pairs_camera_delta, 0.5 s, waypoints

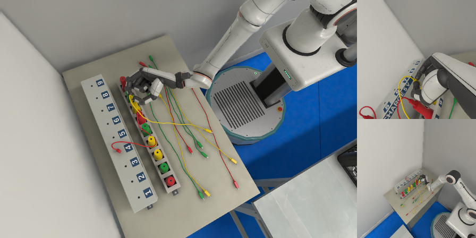R -187 -80 792, -72 70 5, -68 -71 16, 0, tips 24 53 154, 26 80 157, 9 65 89, -14 61 79, -31 59 72. Base. Camera 891, 7 -31 -95

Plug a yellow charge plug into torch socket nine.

position x=+0 y=+2 z=+4 rotation rx=-1.1 ry=+0.6 rz=+1.4 thumb thumb_x=+4 thumb_y=+10 thumb_z=-5 index index_x=+2 index_y=-10 index_z=-6 middle middle_x=+0 middle_y=+0 middle_z=-2 ring ring_x=+0 ring_y=+1 ring_z=+0 little little_x=+0 little_y=+1 little_z=-1 | base forward=+0 left=+0 turn_left=+0.0
